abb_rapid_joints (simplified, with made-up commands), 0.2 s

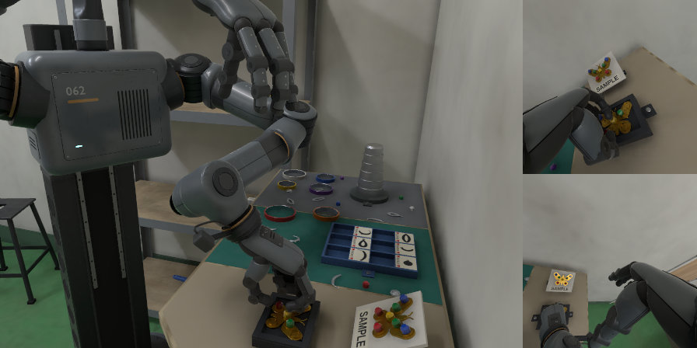R joints 101 43 -55 78 -109 95 -126, 585 17 372, 0 0 -100, 100 0 0, 96, tips 17 -13 122, 29 106 123, 6 107 125, -18 107 121. L joints 65 38 -77 102 41 -102 122, 587 72 31, 0 0 -100, -70 -71 0, 10, tips 17 -28 107, 26 -65 109, 6 -44 75, -13 -40 67. Torso joints 634. Base. Camera 972 -285 440, -73 60 -33, 63 77 1
T_ROB_R: MoveAbsJ [100.6,42.7,-55.5,78.4,-109.3,95.1,-126.2], v10, fine, tool0;
T_ROB_R: g_MoveTo 96.0;
T_ROB_R: Set_thumb [16.9,-12.7,121.9];
T_ROB_R: Set_index [29.1,106.0,123.5];
T_ROB_R: Set_middle [5.6,107.0,124.6];
T_ROB_R: Set_ring [-18.0,106.8,121.1];
T_ROB_L: MoveAbsJ [65.4,37.6,-77.1,101.7,40.6,-101.7,121.8], v10, fine, tool0;
T_ROB_L: g_MoveTo 9.7;
T_ROB_L: Set_thumb [16.9,-28.1,107.1];
T_ROB_L: Set_index [25.6,-64.7,109.0];
T_ROB_L: Set_middle [5.6,-44.0,75.0];
T_ROB_L: Set_ring [-13.1,-40.5,66.6];
Set_torso [634.3];
Set_base [0.0,0.0,0.0];

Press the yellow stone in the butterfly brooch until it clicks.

T_ROB_R: MoveAbsJ [100.7,42.7,-55.5,78.4,-109.3,95.1,-126.3], v10, fine, tool0;
T_ROB_L: MoveAbsJ [64.9,37.2,-77.4,101.7,40.2,-101.7,122.2], v30, fine, tool0;
T_ROB_L: g_MoveTo 9.8;
T_ROB_L: Set_thumb [16.9,-27.9,107.2];
T_ROB_L: Set_index [25.0,-65.0,108.9];
T_ROB_L: Set_middle [5.6,-44.0,75.1];
T_ROB_L: Set_ring [-13.2,-40.6,66.2];
